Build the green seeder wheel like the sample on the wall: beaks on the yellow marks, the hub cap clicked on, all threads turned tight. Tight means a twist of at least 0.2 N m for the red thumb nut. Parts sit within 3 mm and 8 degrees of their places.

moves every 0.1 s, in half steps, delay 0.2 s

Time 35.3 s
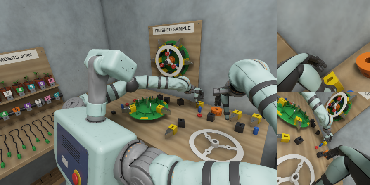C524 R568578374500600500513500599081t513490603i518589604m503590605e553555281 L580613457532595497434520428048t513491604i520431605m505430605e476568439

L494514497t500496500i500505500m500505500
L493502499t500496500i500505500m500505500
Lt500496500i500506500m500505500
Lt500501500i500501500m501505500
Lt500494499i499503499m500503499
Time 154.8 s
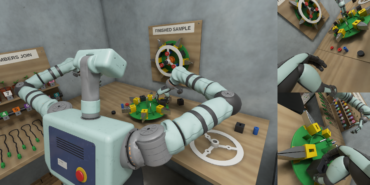C524 R521603447505597523402500521028t513518604i520559605m506559605e567568367 L409583486500600499410500456048t513491604i520430605m505430605e335557431

R501508497
R501508497
R501506497
R499504498t501514497i500493499m499493498
R499502498t499500500i500499500m500499500
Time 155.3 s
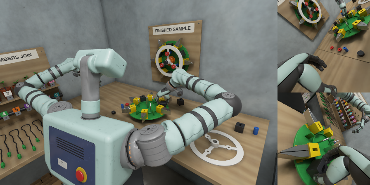C524 R521606447505597523402500521028t513518604i520559605m506559605e568569367 L409583486500600499410500456048t513491604i520430605m505430605e335557431

R501500497t500499500i500501500m500501500
Rt500499500i499502500m500502500
Rt500499500i500502500m500502500
Rt500498500i500503500m500503500
Rt500494500i500506500m500506500
Rt500496500
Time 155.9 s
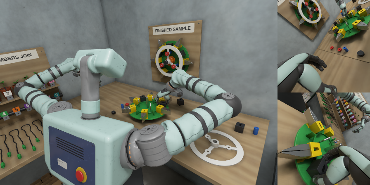C524 R521607447505597523402500521033t512515605i520561606m506561605e568570367 L409583486500600499410500456048t513491604i520430605m505430605e335557431

hold
hold
R499482498
R500466500500502500500
R503458508502504499500
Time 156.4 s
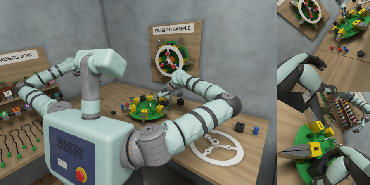C524 R521607447505597523402500521043t512511605i520567606m506567605e568569367 L409583486500600499410500457048t513491604i520430605m505430605e335557431

R507458519502506499500t500498500i500502500m500502500
R513470544504514500500t500497500i500503500m500503500
R520484565506522498500e480494539
R525494581508526497500e473494548
R527498587510528496500
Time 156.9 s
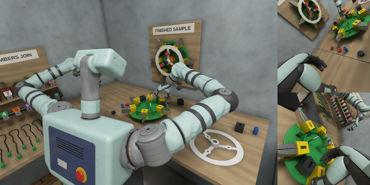C524 R523598455508597525404500529047t512509605i520569606m506569605e564566373 L409583486500600499410500456048t513491604i520430605m505430605e335557431

R527504587510528496500
R525516581508526495500
R519536561508520495500
R512552537507512496500
R507548515503506498500
